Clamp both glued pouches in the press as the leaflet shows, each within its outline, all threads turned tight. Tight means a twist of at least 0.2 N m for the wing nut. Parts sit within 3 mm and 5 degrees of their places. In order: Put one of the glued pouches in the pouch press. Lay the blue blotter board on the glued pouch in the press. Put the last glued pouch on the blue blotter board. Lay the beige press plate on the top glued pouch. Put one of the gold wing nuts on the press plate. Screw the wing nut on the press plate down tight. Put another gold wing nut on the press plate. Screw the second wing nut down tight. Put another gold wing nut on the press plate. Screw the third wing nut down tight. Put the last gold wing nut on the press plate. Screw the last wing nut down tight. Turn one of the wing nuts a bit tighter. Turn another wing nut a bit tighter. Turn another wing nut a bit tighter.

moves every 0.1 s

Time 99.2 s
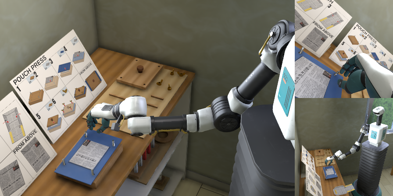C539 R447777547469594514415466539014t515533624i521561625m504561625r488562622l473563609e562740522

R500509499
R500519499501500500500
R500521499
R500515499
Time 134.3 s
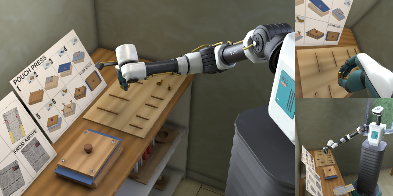C539 R472761589511599494473509596008t515535624i524557625m506558625r490543556l478542551e556720572

R477484450495483497500
R477486449496483498500
R478488449497483500500
R478491448498482501500
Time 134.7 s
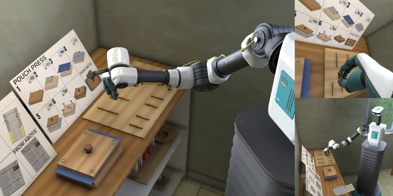C539 R462756567515599492450514586008t515535624i524557625m506558625r490543556l478542551e547726556

R479497448500483504500
R480503448502485506500
R483512449504486508500t501509497m499494497
R486520450505487509500
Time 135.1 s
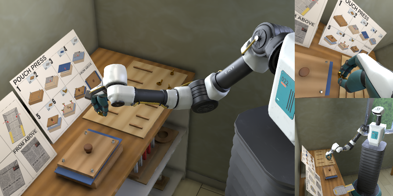C539 R454759546508600498432506573007t515535624i524557625m506557625r490543556l478542551e544733537

R490526452504487509500m500493497
R492528452503487507500t500510497i499496499m500493497
R492526452501486505500t500512496i499495498
R492523449500485503500m499492496
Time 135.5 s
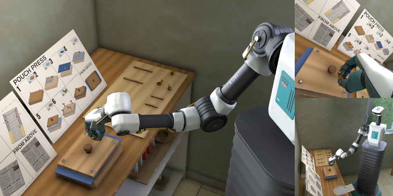C539 R449771526499600503418498558007t516535624i524557625m506557625r490543556l478542551e548739521

R492518449499485501500
R492513451499485500500i499496499
R493508458499487499500t500510497i499497499m500493497
R495504468499490499500t500512496i499496498
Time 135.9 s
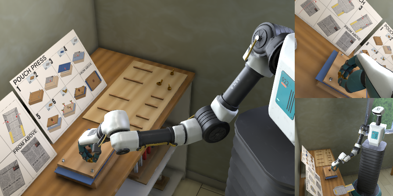C539 R446777507500600502409499540007t516535624i524557625m506557625r490543556l478542551e548739508

R498501482499494500500t500509497i499496499
R501499494t500507498i499497499m500494497
hold
hold
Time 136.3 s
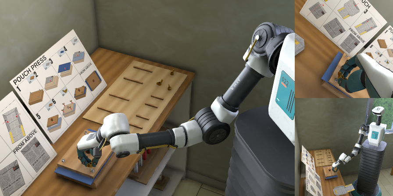C539 R446777504500600501407499537008t516535624i523557625m506557625r490543556l478542551e548739506

hold
hold
R501499500
R501500501
hold
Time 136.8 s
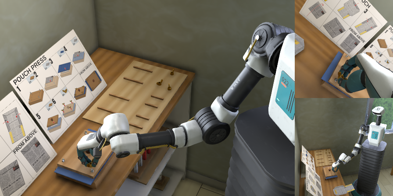C539 R446778504499600501407499537008t516535624i523557625m506557625r490543556l478542551e548739506

hold
hold
R503505499
R504511500499500500500
R503511500
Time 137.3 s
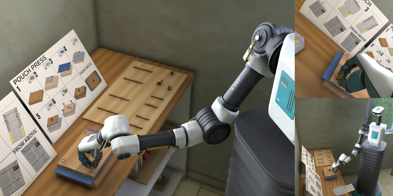C539 R446781504500600500407500537008t516535624i523557625m506557625r490543556l478542551e549739506

R502506500
R501504499
R501503499
R501503499
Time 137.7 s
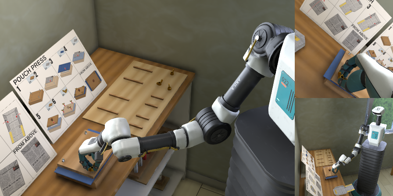C539 R446783504500600500407500537008t516535624i523557625m506557625r490543556l478542551e549739507

R502502500
R502501500
Rt499510497
Rt499511497m500493497
Rt499512496i500496499
Rt499509497i500497499m500495497
Rt500503499i500499500m500498499
Rt500499500i499501500m500501500
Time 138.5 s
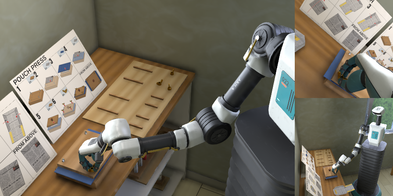C539 R446784504499600500407499537008t516534624i524557625m506557624r490543556l478542551e549739507

Rt500497500i500504500m500503500
Rt500495500i500506500m500505500
Rt500486500i501515500m500516501r500498504l501498503
Rt500488500i500514500l500499503
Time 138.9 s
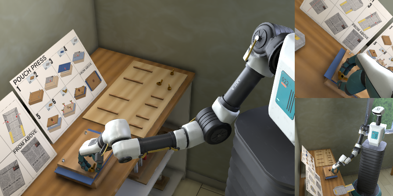C539 R447785504500600500407500537029t515525624i524569625m507569625r490542558l478541553e549739507

R501498499i500508500m500509500r500498507l500498505
Rt500498500m500502500r500500504l500499503
Rr500500504
Rl501500502
Rr500500502
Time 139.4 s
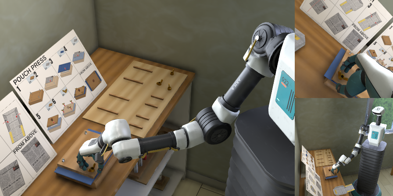C539 R446785504500600500407500537038t515520624i524573625m506574625r490541564l478540557e549739507

Rr500500502
Rl500500502
R499497499r500499501
R491494494
R483491491
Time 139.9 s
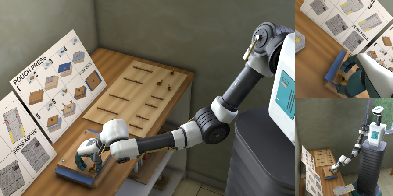C539 R444784503500600500407500537038t515520624i524573625m506574625r490540566l478539560e548738506

R485492493
R492496498
R493498502
R491497505
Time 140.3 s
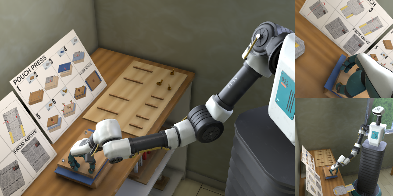C539 R439783502500600500407500537040t515519625i524573625m506574625r490540566l478539560e542735504

R491498508
R492498510
R495499512t499504499
R499498512t498505499
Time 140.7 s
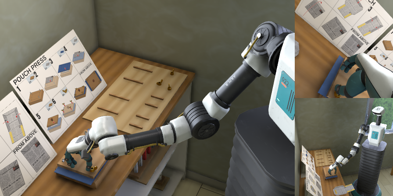C539 R436783506500600499407500537042t517517625i524573625m506574625r490540566l478539560e539733506

R503498512t497506499
R506498511
R506499507t496504500
Rt495502500
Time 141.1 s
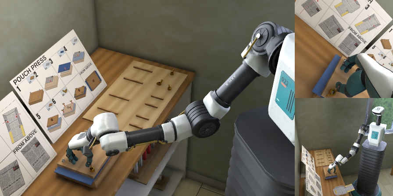C539 R437783510499600499407500537035t517524624i524573625m506574625r490540566l478539560e540734509

Rt495500500
Rt495498500
hold
Rt497497500
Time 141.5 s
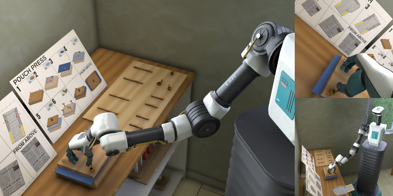C539 R437783510500600500407500537035t514524624i524573625m506574625r490540566l478539560e540734509

Rt497496500
hold
Rt498496500
Rt498496501
